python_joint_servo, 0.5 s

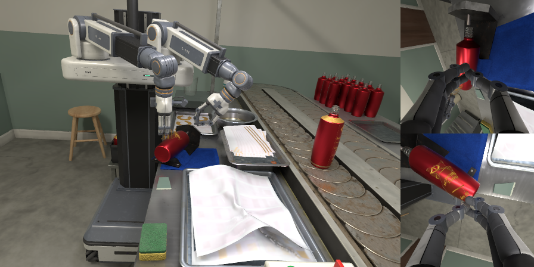R joints -42 82 147 5 -90 30, 432 197 159, -16 -3 -99, 97 20 -16, 0, tips 0 -3 146, 12 5 149, -12 3 146. L joints 48 72 30 22 -106 -157, 316 331 158, -9 -64 -76, 30 71 -64, 0, tips 0 4 145, 12 -4 146, -12 -4 146. Torso joints 712. Camera 1325 284 529, -92 5 -38, 3 100 7
right.servo_j([-0.725, 1.428, 0.147, 0.085, -1.562, 0.520])
right.gripper.move(0.000)
right.move_thumb(0.000, -0.003, 0.146)
right.move_index(0.012, 0.005, 0.149)
right.move_middle(-0.012, 0.003, 0.146)
left.servo_j([0.834, 1.262, 0.030, 0.390, -1.857, -2.745])
left.gripper.move(0.000)
left.move_thumb(0.000, 0.004, 0.145)
left.move_index(0.012, -0.004, 0.146)
left.move_middle(-0.012, -0.004, 0.146)
torso.move(0.712)

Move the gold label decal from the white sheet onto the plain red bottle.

right.servo_j([-0.647, 1.393, 0.115, 0.213, -1.415, 0.414])
right.move_thumb(0.000, 0.005, 0.142)
right.move_index(0.012, -0.005, 0.144)
right.move_middle(-0.012, -0.002, 0.144)
left.move_thumb(0.000, 0.002, 0.144)
left.move_index(0.012, -0.002, 0.146)
left.move_middle(-0.012, -0.003, 0.145)
